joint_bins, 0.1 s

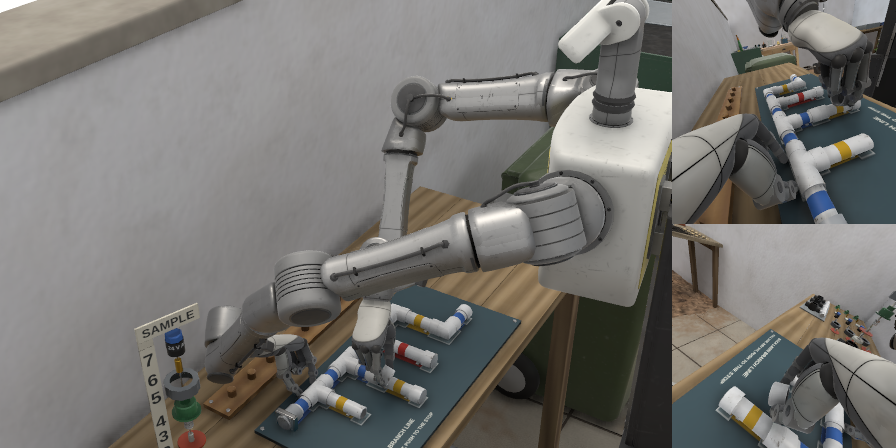R joints 84 17 -126 94 -7 1 98, 404 132 79, -19 -1 -98, 0 100 -1, 16, tips 15 28 134, 16 72 136, 7 48 68, -11 46 60. L joints 67 34 -124 48 -10 64 76, 561 185 31, -40 5 -92, 14 99 0, 16, tips 15 -28 134, 16 -74 136, 7 -46 80, -11 -43 71. Torso joints 923. Base. Camera -135 1336 1245, 40 -75 -52, -89 -45 -4

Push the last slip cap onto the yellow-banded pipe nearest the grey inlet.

124 120 131 120 136 130 132 2 128 128 128 128 128 128 128 128 128 128 128 128 128 128 128 128 128 128 128 39 128 128 128 128 128 128 128 128 128 128 128 128 128 128 128 128
